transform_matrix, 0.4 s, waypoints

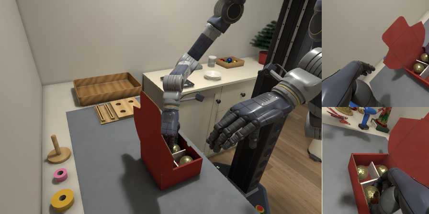R 494 46 44, -10 9 -99, 73 68 -1, 27, tips 14 17 125, 15 74 126, 6 44 66, -10 42 59, -22 40 54. L 489 279 245, 26 0 -97, -93 26 -25, 96, tips 15 12 123, 21 -106 124, 4 -106 125, -13 -107 122, -28 -104 102. Base. Camera 812 503 545, -42 -75 -51, -88 48 3
right matrix: -0.675 0.730 -0.104 0.494 0.724 0.683 0.093 0.046 0.139 -0.013 -0.990 0.044; gripper: 0.027; thumb: 0.014 0.017 0.125; index: 0.015 0.074 0.126; middle: 0.006 0.044 0.066; ring: -0.010 0.042 0.059; little: -0.022 0.040 0.054
left matrix: -0.250 -0.934 0.255 0.489 -0.966 0.257 -0.004 0.279 -0.061 -0.248 -0.967 0.245; gripper: 0.096; thumb: 0.015 0.012 0.123; index: 0.021 -0.106 0.124; middle: 0.004 -0.106 0.125; ring: -0.013 -0.107 0.122; little: -0.028 -0.104 0.102
base: 0.000 0.000 0.000

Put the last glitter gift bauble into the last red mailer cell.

right matrix: -0.675 0.730 -0.104 0.494 0.724 0.683 0.093 0.045 0.139 -0.013 -0.990 0.044; gripper: 0.031; thumb: 0.014 0.014 0.124; index: 0.015 0.077 0.126; middle: 0.006 0.044 0.067; little: -0.021 0.040 0.054
left matrix: -0.250 -0.934 0.255 0.489 -0.966 0.257 -0.004 0.278 -0.062 -0.247 -0.967 0.245
